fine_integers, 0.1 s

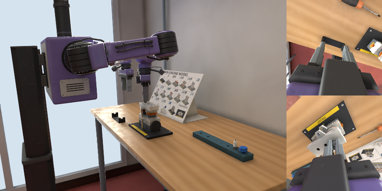R 427 11 168, 0 0 -100, 39 92 0, 10. L 422 258 181, 0 1 -100, 16 -99 -1, 50. Base. Camera -106 -1069 416, 43 88 -19, 90 -44 -4
42656,1137,16758,-6167,-30790,25,1048,42173,25775,18089,-31262,-2484,-11,5027,0,0,0

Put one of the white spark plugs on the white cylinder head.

42615,1260,16756,-15585,-27326,121,0,42173,25838,18068,-31271,-2484,-8,5027,-11,6,3
